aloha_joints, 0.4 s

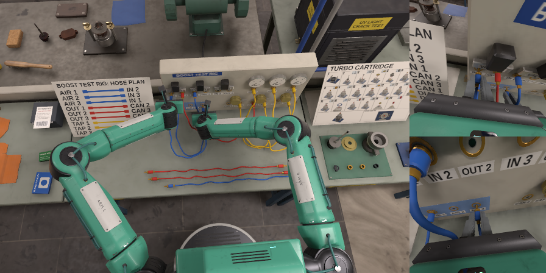R joints 94 -1 -129 75 -135 53 -71, 760 42 82, 75 -1 -66, -1 -100 0, 14. L joints 107 33 -125 97 -135 47 -91, 764 183 208, 75 -2 -66, -3 -100 0, 13. Torso joints 741. Base. Camera 152 86 1270, 37 -3 -93, -8 -100 0
[1.862, 0.578, -2.175, 1.691, -2.349, 0.826, -1.584, 0.12, 1.645, -0.014, -2.260, 1.304, -2.357, 0.921, -1.245, 0.12, 0.741, 0.000, 0.000, 0.000]

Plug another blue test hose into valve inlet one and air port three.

[1.850, 0.556, -2.175, 1.634, -2.326, 0.798, -1.612, 0.00, 1.606, -0.004, -2.210, 1.243, -2.358, 0.913, -1.319, 0.00, 0.741, 0.000, 0.000, 0.000]
